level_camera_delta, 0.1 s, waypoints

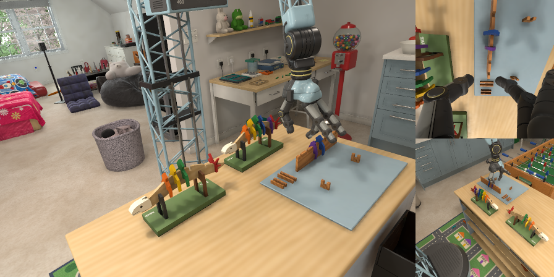R 273 391 795, 3 100 -3, 65 -4 -76, 47, tips 0 -36 176, 30 124 157, 0 34 178, -30 125 157. Camera 542, -4 44 90, 99 10 0

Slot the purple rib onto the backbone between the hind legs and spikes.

R559526524500500500501t500500500i500499500m500500500r500501500
